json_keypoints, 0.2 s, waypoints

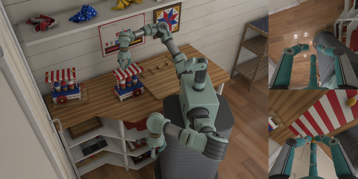R 478 -356 304, 9 4 -100, -77 63 -4, 12, tips 0 -14 146, 11 7 145, -13 7 146. L 304 337 278, 0 0 -100, 69 -73 0, 30, tips 0 23 147, 20 -11 146, -20 -12 147. Base. Camera 374 1053 1395, 2 -73 -68, -100 1 -4
{"right": {"points": [467.0, -360.8, 423.7, 489.9, -365.6, 304.9, 465.4, -345.5, 303.6], "thumb": [0.0, -13.6, 145.6], "index": [11.5, 6.6, 145.5], "middle": [-12.8, 7.1, 145.6]}, "left": {"points": [303.6, 336.6, 398.2, 320.7, 318.7, 278.2, 286.4, 355.0, 278.3], "thumb": [0.0, 22.8, 146.7], "index": [19.9, -11.0, 146.5], "middle": [-20.2, -11.9, 146.9]}, "base": [0.0, 0.0, 0.000]}

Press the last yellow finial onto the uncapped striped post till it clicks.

{"right": {"points": [514.3, -351.7, 418.1, 534.8, -350.8, 299.5, 518.2, -339.8, 298.3], "thumb": [0.0, -2.9, 140.4], "index": [-2.4, -1.4, 137.5], "middle": [1.4, -0.8, 137.6]}, "left": {"points": [304.0, 336.7, 398.0, 321.1, 318.6, 278.0, 286.6, 355.0, 278.1], "thumb": [0.0, 22.6, 146.8], "index": [19.5, -10.9, 146.5], "middle": [-19.5, -11.8, 146.9]}}
